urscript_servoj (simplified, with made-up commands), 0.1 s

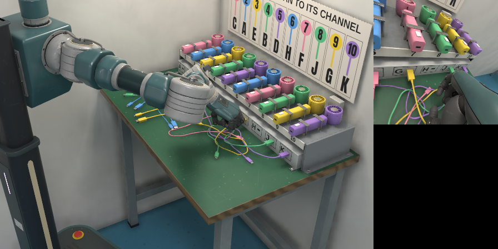R joints 74 85 -97 122 -143 77 -64, 444 -402 53, 14 7 -99, 45 -89 0, 11, tips 18 28 106, 18 66 107, 6 43 74, -10 41 66, -21 39 60. Torso joints 663. Base. Camera -606 -1108 892, 64 54 -55, 64 -76 0
servoj([1.2987, 1.4782, -1.6866, 2.1256, -2.4897, 1.3367, -1.1098])
rq_move(225)
set_thumb([0.018, 0.028, 0.106])
set_index([0.018, 0.066, 0.107])
set_middle([0.006, 0.043, 0.074])
set_ring([-0.010, 0.041, 0.066])
set_little([-0.021, 0.039, 0.060])
set_torso([0.663])
set_base([0.000, 0.000, 0.0000])

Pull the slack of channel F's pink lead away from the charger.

servoj([1.2883, 1.3633, -1.6601, 2.1499, -2.4153, 1.5990, -0.8186])
rq_move(224)
set_thumb([0.017, 0.028, 0.106])
set_middle([0.006, 0.044, 0.074])
set_ring([-0.010, 0.041, 0.065])
set_little([-0.021, 0.039, 0.059])
set_base([0.000, 0.000, 0.0003])
